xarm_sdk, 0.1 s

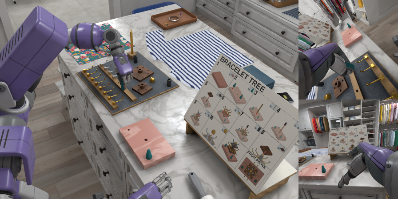R 474 -220 1041, 20 74 -64, 91 11 41, 96, tips 15 -12 123, 21 106 124, 4 106 125, -13 107 122. L 446 368 995, 1 1 -100, -41 91 0, 7, tips 15 -31 124, 15 -62 125, 7 -44 67, -10 -41 58. Base. Camera 388 -826 1904, 11 76 -64, 99 -15 0
right.set_servo_cartesian([473.8, -220.1, 1041.3, 147.5, -40.8, 119.6])
right.set_gripper_position(850)
right.move_thumb(15.0, -12.1, 123.1)
right.move_index(21.1, 105.7, 124.2)
right.move_middle(4.0, 106.4, 125.3)
right.move_ring(-12.5, 106.7, 121.6)
left.set_servo_cartesian([446.3, 368.5, 994.7, 179.8, 0.5, -155.5])
left.set_gripper_position(63)
left.move_thumb(15.2, -30.7, 124.2)
left.move_index(15.4, -61.5, 125.4)
left.move_middle(6.7, -44.1, 66.8)
left.move_ring(-10.0, -41.2, 58.3)
base.move(0.0, 0.0, 0.0)

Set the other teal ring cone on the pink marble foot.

right.set_servo_cartesian([473.7, -220.2, 1041.4, 147.5, -40.8, 119.6])
right.move_thumb(14.9, -12.0, 123.1)
right.move_index(21.1, 105.6, 124.3)
right.move_middle(3.9, 106.3, 125.3)
right.move_ring(-12.6, 106.7, 121.6)
left.set_servo_cartesian([446.2, 305.2, 1006.1, 180.0, 0.3, -156.5])
left.set_gripper_position(0)
left.move_thumb(16.2, -44.0, 120.3)
left.move_index(17.0, -48.8, 120.7)
left.move_middle(6.7, -44.1, 64.8)
left.move_ring(-10.0, -41.6, 56.3)
base.move(0.0, -0.1, 0.0)
